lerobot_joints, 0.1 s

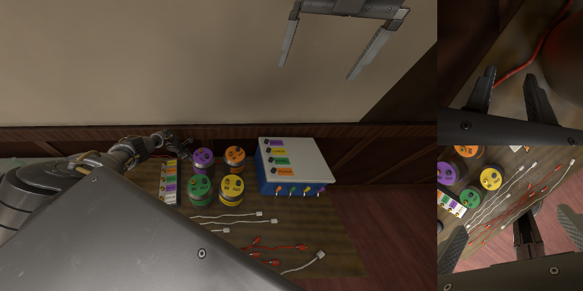R joints 161 -10 -138 82 -23 76 -160, 456 12 1495, 0 0 -100, 0 -100 0, 110. L joints 35 40 -49 40 -46 -2 29, 539 472 775, 31 -23 -92, -60 -80 0, 35. Torso joints 919. Base. Camera 117 37 1610, 56 30 -77, 47 -88 0
{"right_j1.pos": 160.5, "right_j2.pos": -10.2, "right_j3.pos": -138.4, "right_j4.pos": 81.7, "right_j5.pos": -23.4, "right_j6.pos": 75.9, "right_j7.pos": -160.4, "right_grip.pos": 100, "left_j1.pos": 34.9, "left_j2.pos": 40.0, "left_j3.pos": -49.3, "left_j4.pos": 39.5, "left_j5.pos": -45.5, "left_j6.pos": -2.4, "left_j7.pos": 28.7, "left_grip.pos": 32, "t1.pos": 918.6, "forward.pos": 0.0, "left.pos": 0.0, "turn_left.pos": 0.0}

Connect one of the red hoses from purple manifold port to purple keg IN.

{"right_j1.pos": 160.5, "right_j2.pos": -10.2, "right_j3.pos": -138.4, "right_j4.pos": 81.7, "right_j5.pos": -23.4, "right_j6.pos": 76.0, "right_j7.pos": -160.4, "right_grip.pos": 100, "left_j1.pos": 36.4, "left_j2.pos": 38.5, "left_j3.pos": -51.2, "left_j4.pos": 34.8, "left_j5.pos": -45.5, "left_j6.pos": 0.6, "left_j7.pos": 25.3, "left_grip.pos": 32, "t1.pos": 918.5, "forward.pos": 0.0, "left.pos": 0.0, "turn_left.pos": 0.0}
